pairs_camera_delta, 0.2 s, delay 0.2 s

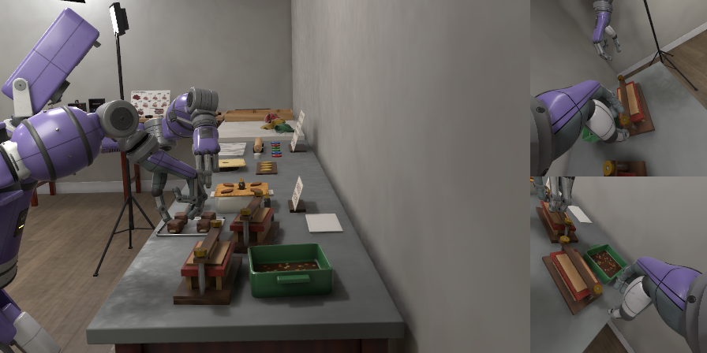R -172 72 1057, 4 98 20, 92 -11 37, 33, tips 15 23 124, 24 71 125, 7 71 125, -10 40 66. L -155 12 1350, 3 98 20, -18 -19 96, 33, tips 15 -22 125, 24 -71 125, 6 -70 125, -10 -40 66. Base. Camera 490, -3 -98 -20

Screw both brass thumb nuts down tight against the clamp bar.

done
